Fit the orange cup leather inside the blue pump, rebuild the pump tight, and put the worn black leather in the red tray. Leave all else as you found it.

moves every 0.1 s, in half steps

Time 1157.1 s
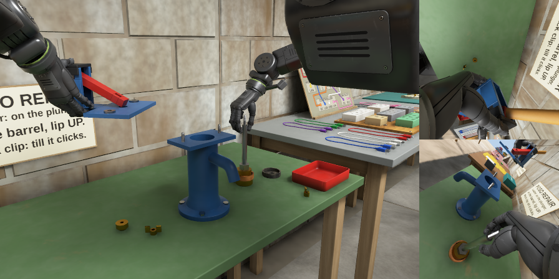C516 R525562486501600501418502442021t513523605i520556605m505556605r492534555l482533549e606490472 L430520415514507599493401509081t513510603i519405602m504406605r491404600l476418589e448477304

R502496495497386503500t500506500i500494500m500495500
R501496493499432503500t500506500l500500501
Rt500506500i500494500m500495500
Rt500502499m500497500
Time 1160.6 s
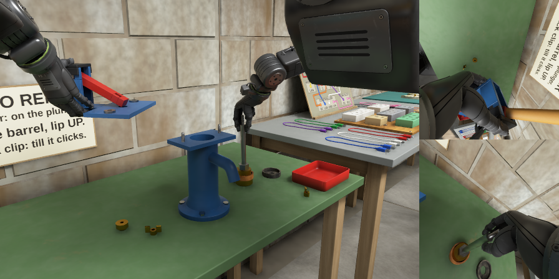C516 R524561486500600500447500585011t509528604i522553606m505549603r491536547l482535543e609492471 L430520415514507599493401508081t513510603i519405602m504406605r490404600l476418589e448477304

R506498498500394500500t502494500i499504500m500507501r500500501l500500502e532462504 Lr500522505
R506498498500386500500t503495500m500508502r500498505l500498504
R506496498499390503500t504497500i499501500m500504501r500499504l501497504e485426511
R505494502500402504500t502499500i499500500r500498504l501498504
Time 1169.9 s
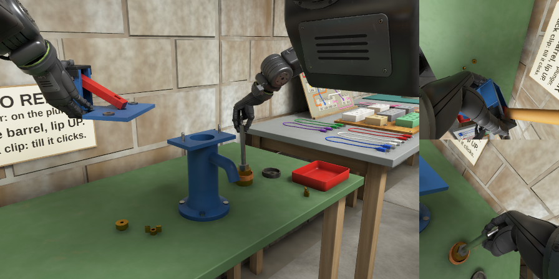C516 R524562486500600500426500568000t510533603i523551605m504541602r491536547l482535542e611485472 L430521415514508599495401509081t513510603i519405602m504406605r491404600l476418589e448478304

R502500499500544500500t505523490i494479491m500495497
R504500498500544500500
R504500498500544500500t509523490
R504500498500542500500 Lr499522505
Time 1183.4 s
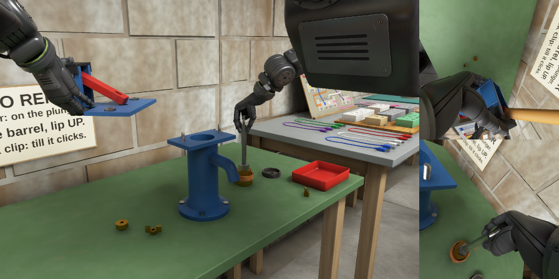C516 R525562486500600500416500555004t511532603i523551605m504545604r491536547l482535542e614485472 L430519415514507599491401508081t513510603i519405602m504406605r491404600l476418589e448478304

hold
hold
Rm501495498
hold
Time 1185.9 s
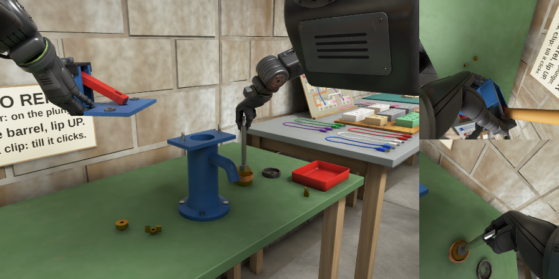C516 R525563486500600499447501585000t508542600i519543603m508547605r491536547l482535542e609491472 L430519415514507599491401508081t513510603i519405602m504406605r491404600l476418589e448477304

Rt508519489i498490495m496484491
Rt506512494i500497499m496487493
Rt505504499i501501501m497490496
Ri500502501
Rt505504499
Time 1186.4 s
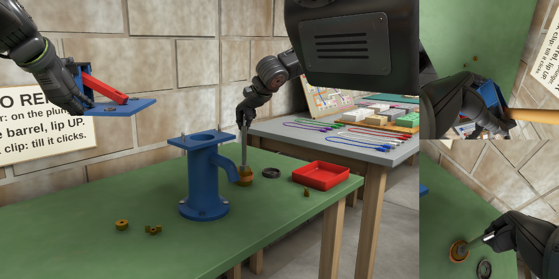C516 R525563486500600499447501585000t509542601i519540603m505547606r491536547l482535542e609491472 L430519415514507599491401508081t513510603i519405602m504406605r491404600l476418589e448477304

hold
Rt505506498
Ri500499500
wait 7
Rt504500500i501503501m500495497r500500501l500500501
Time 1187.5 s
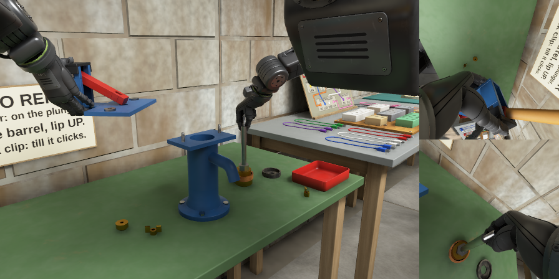C516 R525563486500600499447501585000t509542601i519541603m505547606r491536547l482535542e609491472 L430519415514507599491401508081t513510603i519405602m504406605r491404600l476418589e448477304

Rt503487503i501513502m500506499r500499503l501498504
Rt503477503i501519502m500513499r501497506l501499505
Rt503477502i501517501m500514499r500499505l501498506
Rt502481501i500510500
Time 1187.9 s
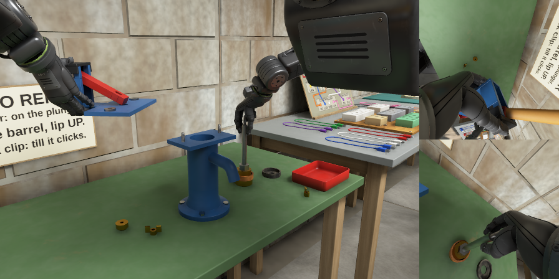C516 R525563486500600499447501585023t512523604i520558605m505558605r492534552l482534547e609491472 L430519415514507599491401508081t513510603i519405602m504406605r491404600l476418589e448477304

Rt501492500i500504500m500504500r500500502
Rt500499500i500501500r500500502l500500501
hold
hold
Rr500500501
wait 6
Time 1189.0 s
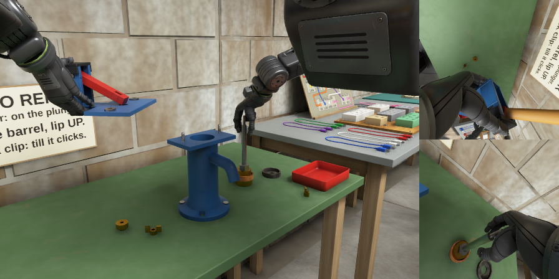C516 R525563486500600499447501585033t513516604i520562605m505562605r492534555l482533550e609491472 L430519415514507599491401508081t513510603i519405602m504406605r491404600l476418589e448477304

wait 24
R504492498i500499500m500499500
R501488497501492502500t499504500i500495500m500495500
R501490497500454500500e514478503
R503494497500412500500t500504500i500496500m500496500e528460504
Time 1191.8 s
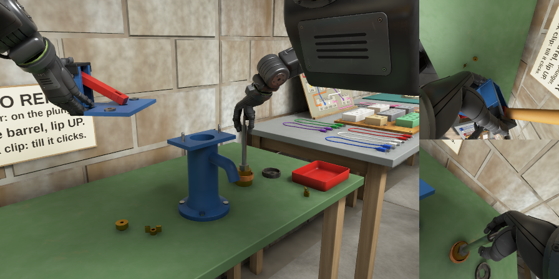C516 R525562485501600499436501576026t512520604i520558605m505558605r492534555l482533550e610489472 L430519415514507599491401508081t513510603i519405602m504406605r491404600l476418589e448477304

R506498498500394500500t501500500i500499500m500499500
R506496498501394502500t501506499i500497499m500497499r500500499
R506496500499402503500t500501500i500499500m500499500r500499500
R503494503502412504500t500503500i500498500m500498500e478464505
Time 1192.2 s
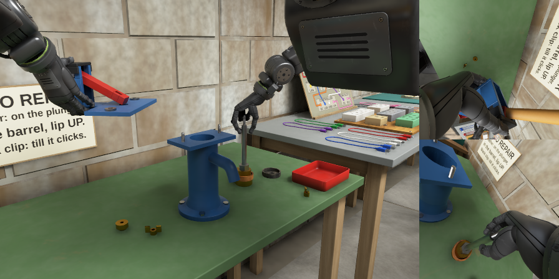C516 R525562485503600499405503531020t513523604i520555605m505556605r492534555l482533550e612481473 L430519415514507599491401508081t513510603i519405602m504406605r491404600l476418589e448477304

R500492506502422504500t500510498i499495499m500494498r500500498l500500498
R500494504502426504500t499500500i500501500m500501500r500501500l501500500
R504496500499420503500r500500501l500500501
R506496498499398503500t499495501e469568493
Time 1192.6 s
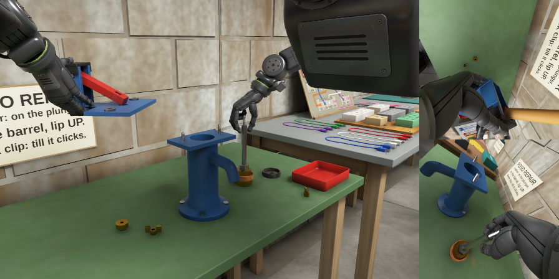C516 R525562486502600501402502480019t512524604i520556605m505556605r492534555l482533550e611484472 L430519415514507599491401508081t513510603i519405602m504406605r491404600l476418589e448478304

R505496496499378503500
R502496495499364503500
R502498495497374503500t500504500i500497500m500496500e387530488
R502498495499414503500t500505500i500496500m500495500
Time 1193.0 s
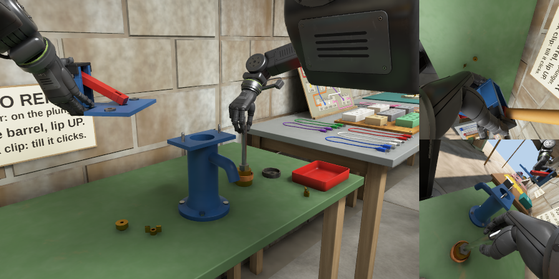C516 R525562486501600500441500419018t512524604i520555605m505554605r492533556l482533550e599493471 L430520415514507599491401508081t513510603i519405602m504406605r491404600l476418589e448477304

Ri500496500m500495500
Rt500504500i500496500m500495500
Rt500504500i500495500m500496500
R506498500500502500500t501500500i500497500m500499500
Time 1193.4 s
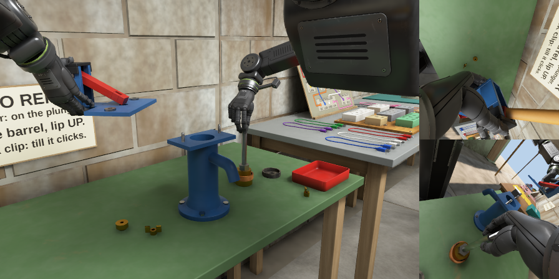C516 R525562486500600500451500413011t512528605i520551606m505551606r492533556l482533550e594493471 L430519415514507599491401508081t513510603i519405602m504406605r491404600l476418589e448478304

R506498498500516500500t501506498i499498499m500497498r500500499l500500499
R504500498500558500500t502514495i498495497m499493496r500500498l501500498
R506498500500600500500t502519492i498492496m499490495r500500497
R506498500500628500500t503519493i498491497l501500498e594468509
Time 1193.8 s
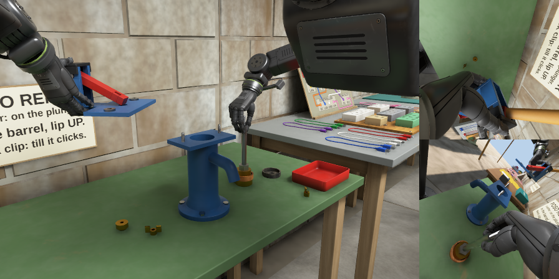C516 R525562486502600501423502437008t512530603i520552605m505549605r492533553l482533548e601492471 L430519415515507599491401508081t513510603i519405602m504406605r491404600l476418589e448478304

R506496500501632502500t503517493i499490497r500500498l501500498
R505496496499614503500r500500498
R502496495500592504500r500500498l500500498e509428507
R503496497500576504500i497489496r500500498l500500498e490426506
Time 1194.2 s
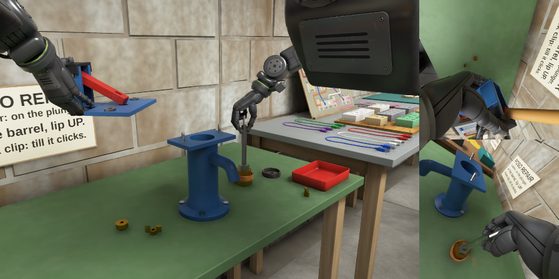C516 R525562486502600501400502491007t512531603i521552605m504548604r492533551l483533547e611483473 L430519415514507599491401508081t513510603i519405602m504406605r491404600l476418589e448477304

R504496494499568503500e488454503 Le498500505
R504496494497560503500i497489496r500500498l500500498
R504496494499552503500
R504498498501548502500
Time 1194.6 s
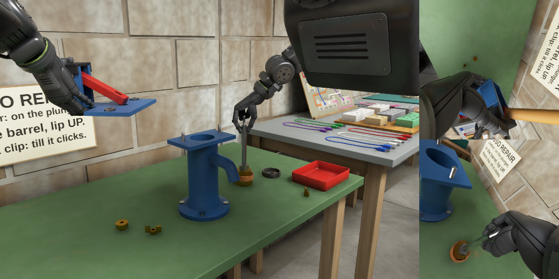C516 R525562485501600499405501531007t512531603i520551605m504548604r492533549l482533544e611478473 L430519415515507599491401508081t513510603i519405602m504406605r491404600l476418589e448477304

R504498498501546502500
R502498499501544502500r500501499l500501499
R504498500500540500500
R504498500500526500500
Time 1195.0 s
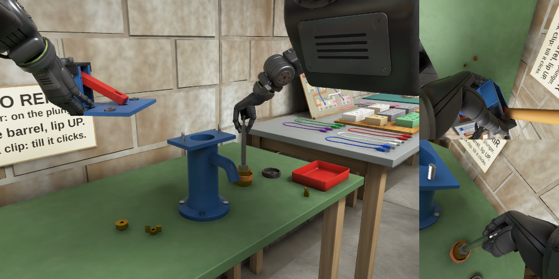C516 R525562486501600500415501553007t511531603i520551605m504548604r492534548l482534543e613484472 L430519415514507599491401508081t513510603i519405602m504406605r491404600l476418589e448477304

R504498500500514500500
Rt504517494r499501499l500501500
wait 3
Rt505517493i497489496r500501500
hold
hold
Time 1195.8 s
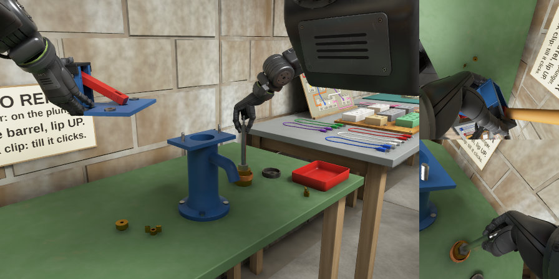C516 R525562486501600500417501556007t511531604i520551605m504548604r491536547l482535543e613485472 L430519415514507599491401508081t513510603i519405602m504406605r491404600l476418589e448477304

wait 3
Rt504512496i498491497m500495498
Rt501504499i500497499m500498499
Rt500499500i500501500m500501500
Rt500499500i500502500m500502500
Rt500498500i499502500m500502500
Rt500498500i500502500m500503500
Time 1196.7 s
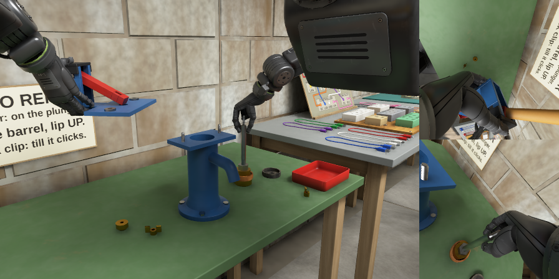C516 R525562486501600500417501556012t511528604i520554605m504551605r491536547l482535543e613485472 L430519415514507599491401508081t513510603i519405602m504406605r491404600l476418589e448477304

Rt501493500i500506500m500507500r500500501l500500501
Rt501489500i500510500m501511500
Rt501490500i500507500r500499505l501498504
Ri500503500m501506501r500499503l500499503
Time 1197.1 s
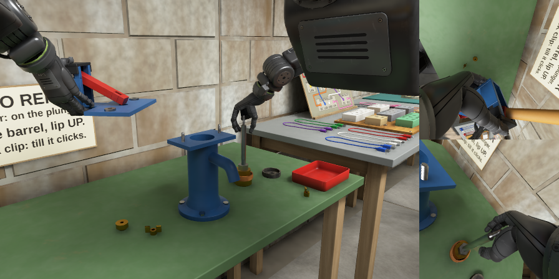C516 R525562486501600500417501556032t512518604i520563605m505561605r491535551l482534546e613485472 L430519415514507599491401508081t513510603i519405602m504406605r491404600l476418589e448477304

Rt501497501
Rr500500502l501499502
Rt501500500l501499503
hold
Rr500500502
Rl500500501
hold
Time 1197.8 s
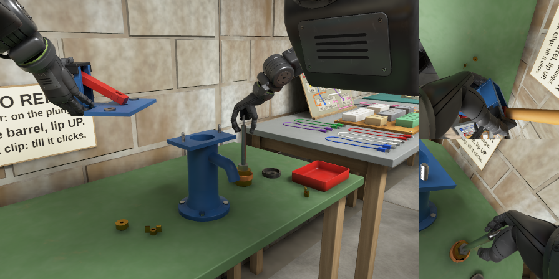C516 R525562486501600500417501556034t513516604i520563605m505563605r492534555l482533550e613485472 L430519415514507599491401508081t513510603i519405602m504406605r491404600l476418589e448477304

Rr500499501
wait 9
Re505526496
R503498497e518548491
Re522568485
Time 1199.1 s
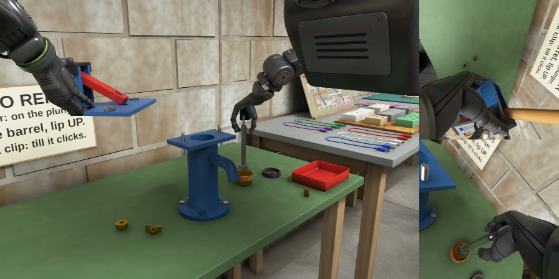C516 R525562486501600500417501556034t513516604i520563605m505563605r492533555l482533550e614488472 L430519415514507599491401508081t513510603i519405602m504406605r491404600l476418589e448477304

Re523570482
R506498500501500502500e521570478
Re516570476
Re511568474
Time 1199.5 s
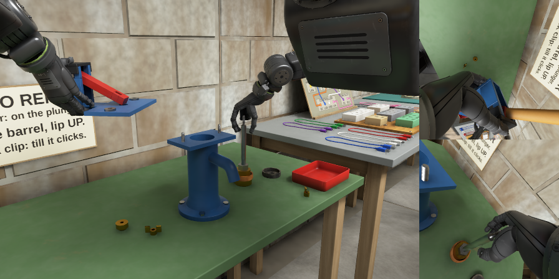C516 R525562486501600500417501556034t513516604i520563605m505563605r492533555l482533550e618500468 L430519415514507599491401508081t513510603i519405602m504406605r491404600l476418589e448477304

hold
hold
hold
hold
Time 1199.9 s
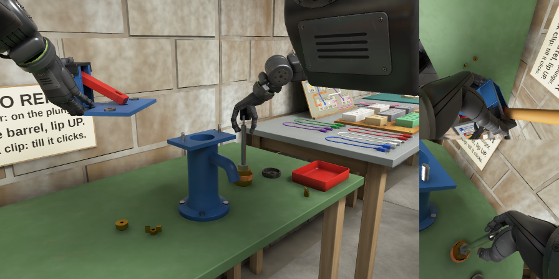C516 R525562486500600500417501556034t513516604i520563605m505563605r492533555l482533550e619505466 L430519415514507599491401508081t513510603i519405602m504406605r491404600l476418589e448477304

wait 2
R505498502493500505500
R509498505487500510500
R511498511476500516500
R514498514470500521500
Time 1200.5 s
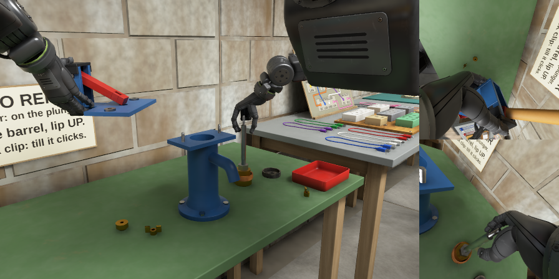C516 R525562486496600493417501556034t513516604i520563605m505563605r492533555l482533550e621505466 L430519415514507599491401508081t513510603i519405602m504406605r491404600l476418589e448477304

R513498516465500525500
R513498516463500526500
R513498516463500526500
R514498518463500526500
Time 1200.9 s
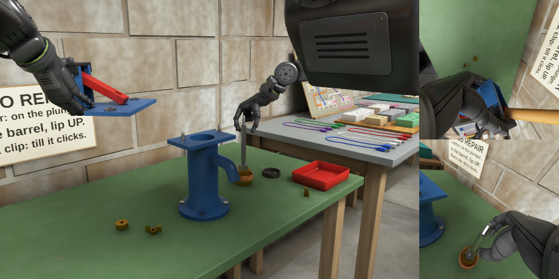C516 R526562488483594472417501555034t513516604i520563605m505563605r492533555l482533550e624505465 L430519415514507599491401508081t513510603i519405602m504406605r491404600l476418589e448477304

R514500518463500526500
R513500516463500526500
R512500514465500525500
R512500514467500524500
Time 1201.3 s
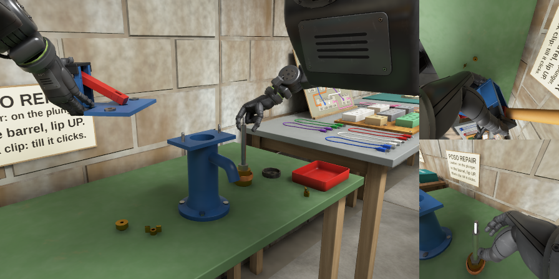C516 R527562491471584455417501555034t513516604i520563605m505563605r492533555l482533550e624509463 L430519415514507599491401508081t513510603i519405602m504406605r491404600l476418589e448477304

R511500511472500520500
R509500507478500515500
R506498504487500510500
hold
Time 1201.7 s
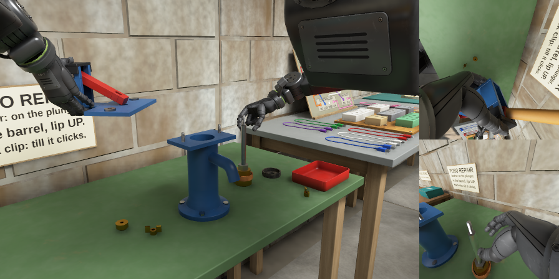C516 R528562492462572442416500555034t513516604i520563605m505563605r492533555l482533550e622513461 L430519415514507599491401508081t513510603i519405602m504406605r491404600l476418589e448477304

hold
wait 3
Rt500499500i500501500
Rt500494501i499507501m500494497
Rt500485501i496516501m499479482
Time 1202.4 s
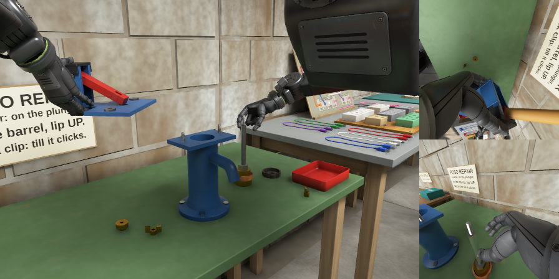C516 R528562493461571441416500555038t513513605i520567606m505559603r492533555l482533550e622513461 L430519415514507599491401508081t513510603i519405602m504406605r491404600l476418589e448477304

Rt500478500i495522499m499476469
Rt500479498i494518497m500483465
Rm501494479
Rm501499488
